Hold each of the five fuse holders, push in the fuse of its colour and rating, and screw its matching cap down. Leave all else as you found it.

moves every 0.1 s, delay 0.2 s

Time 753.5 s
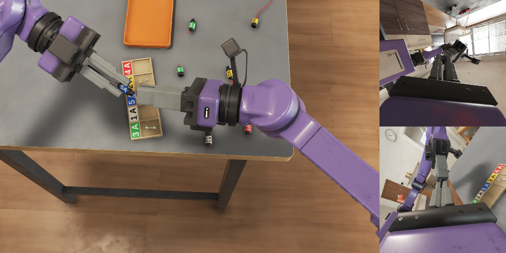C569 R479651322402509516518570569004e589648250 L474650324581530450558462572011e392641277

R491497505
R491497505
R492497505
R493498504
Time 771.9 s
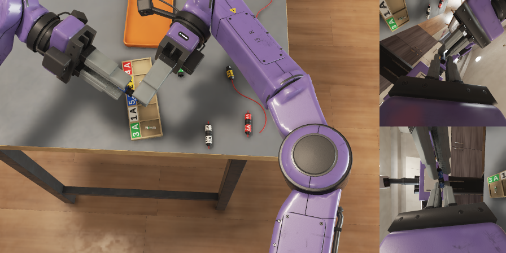C569 R479653320445515418484595528011e544635288 L474650324581530450548418530019e392646277

L500500500441479537500
L500500500442479537500
L500500500442479537500
L500500500442479537500e504491500
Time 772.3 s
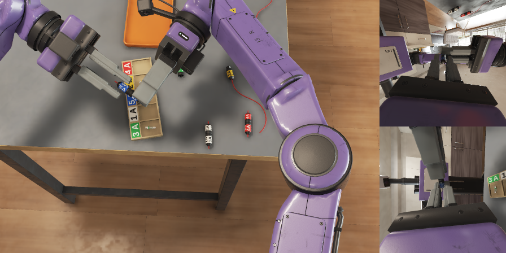C569 R479653320445515418484595528011e544635288 L474650324581531450559468575019e393641277

L500500500441479537500
L500499500441478537500
L500499500441479537500
L500500500452483531500
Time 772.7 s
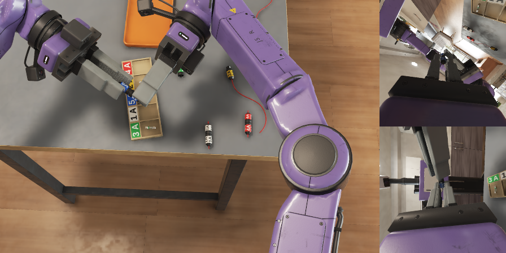C569 R479653320445515418484595528011e544635288 L474650324580530449533550580019e393638277

L500500500470489520481
L500500500486495509500
hold
hold
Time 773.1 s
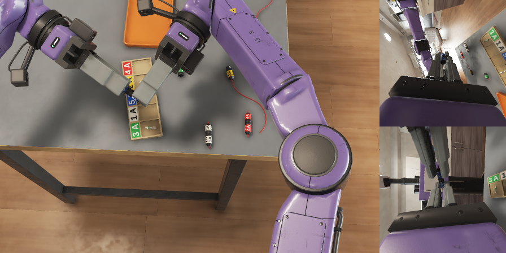C569 R479653320445515418484595528011e544635288 L474650324580530448498588548011e395635277

hold
hold
L500499499520507487500
L500499499539514475500
L500499499556521464500
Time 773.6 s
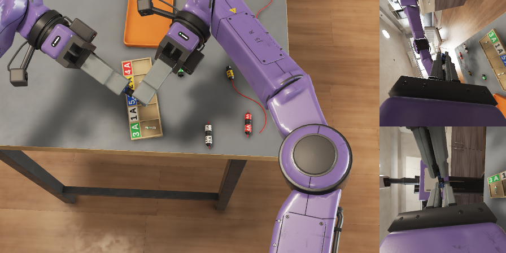C569 R479653320445515418484595528011e544635288 L474650324580530448497588547011e395635277

L500500499562523461500e497511501
L500500500564523459500
L500500500565523459500
L499499500565524459500
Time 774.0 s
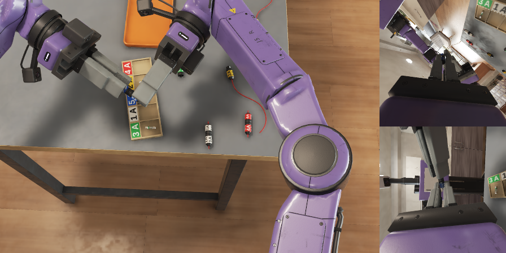C569 R479653320445515418484595528011e544635288 L474650324580531449536543582011e394637277

L499499499565524459500
Re500500500 L499499499565524459500e498517500
L500500499565524458500
L500500500565524458500
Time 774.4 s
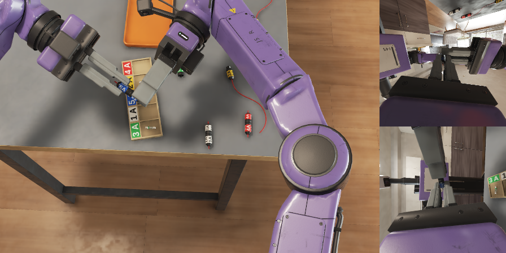C569 R479653320445515418484595528011e544635288 L474650324581531450558472576011e393640277

L500500500564524458500
L500500500564524459500
L499499499565523459500
L499499499565523459500
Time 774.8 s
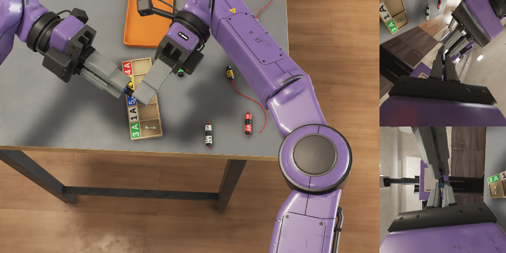C569 R479653320445515418484595528011e544635288 L474650324582530451539408509011e393646277

L499499500562522461500e508516500
L499499500545517471500
L500500500526510483500
hold
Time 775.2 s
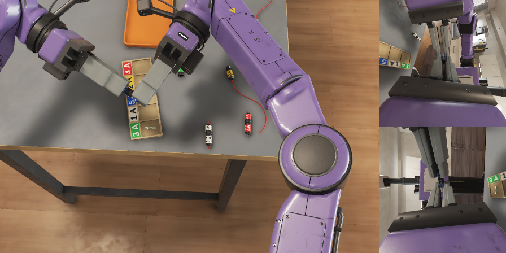C569 R479653320445515418484595528011e544635288 L474650324582529451493420441011e394650277

hold
hold
hold
hold
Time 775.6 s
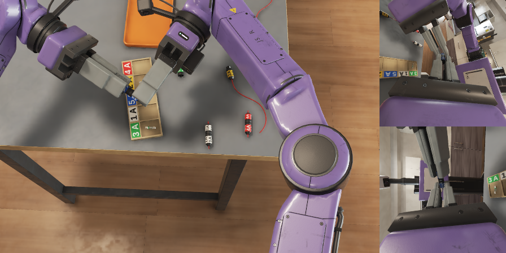C569 R479653320444515418484595528011e544635288 L474650324582529451482431430011e395653276

hold
hold
hold
L500499500500500500513
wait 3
L498500500
L492497504
L484494508499499499500
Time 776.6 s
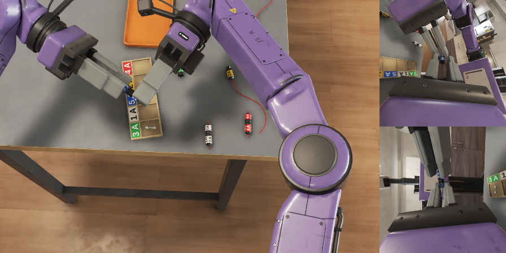C569 R479653320445515418484595528011e544635288 L474650324582529451482430430024e395652276

L472486514495496499503
R501500499501500500500 L461480517489492498500
R507503498506499502500 L451472519482488497500
R514506498514497504500 L446467519477485496500
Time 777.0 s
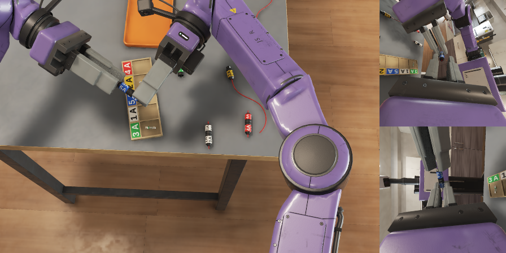C569 R479653320445515418484595528011e544635288 L470649326583528451483430431025e395651277

R520510503528494508500 L447466517475484496500
R522512509542489512500 L452468515475485496500
R522514516553482514500 L462474511479488496500
R521516522560475515500 L472480508484492496500
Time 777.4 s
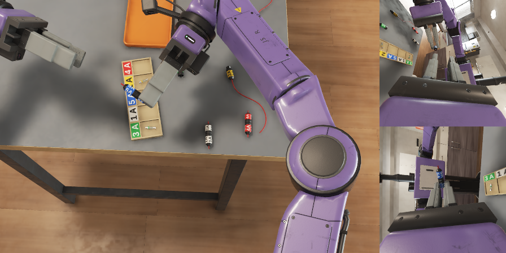C569 R483654320446523419480590539011e546634287 L454639332590515459489417445027e385650275

R520518525561468513500 L484488504490495497500
R519519527560463510500
R518521528558458506500
R516524529555454502500
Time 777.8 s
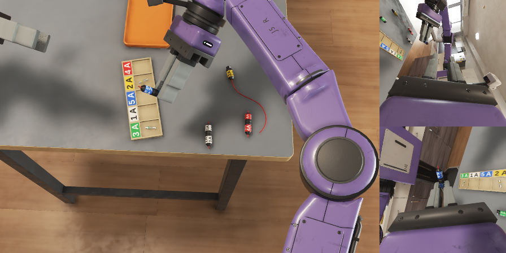C569 R489659325456560433454549574011e549627285 L444632335595504468491408462027e377650273

R516530529552450497500
R514535529547448492500 L500500500
R513543526539453489500
R509546521531461488500
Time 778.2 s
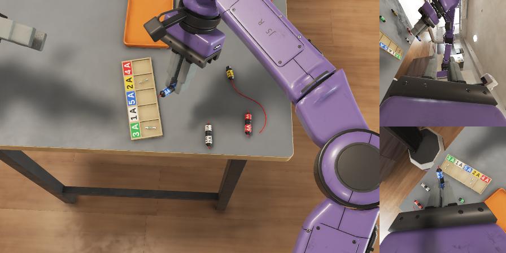C569 R494666333474588460423506564011e552622283 L443632335595503469491407464027e376650273

R506545514520474491500
R504539507512485494500
R502529503505493497500
R501520501
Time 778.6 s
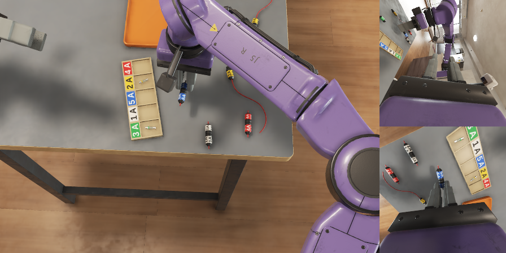C569 R498681341498600497401498515011e556623281 L443632336595503469491407463027e376650273

R500512500
R500508499
hold
hold
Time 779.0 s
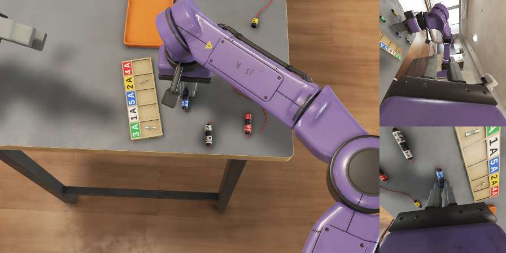C569 R499689342501600501400501509011e556626282 L443632336595503469491407463027e376650273

R500501500
hold
hold
R500500500500500500510
R500500500500500500509
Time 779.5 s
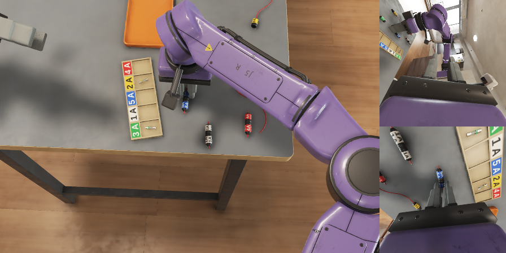C569 R499690342501600501400501509011e556626282 L443632336595503469491407463027e376650273

hold
hold
R500494500 L501500499495500502500
R500485500 L502501498487501505500
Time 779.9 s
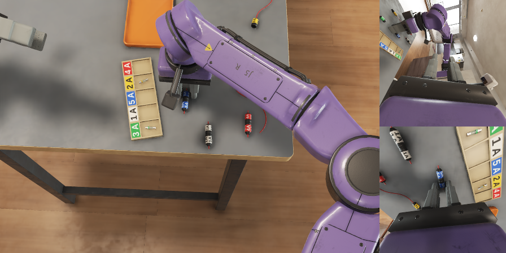C569 R499690342501600501400501509020e556626282 L443632336595503469491407463027e376650273

R500473506501500500508 L503503497474501510500
R501461514503501500500 L504505496460502515500
R503456530506501499500 L506507495448502520500
R504459547510502499500 L507508494438502524500
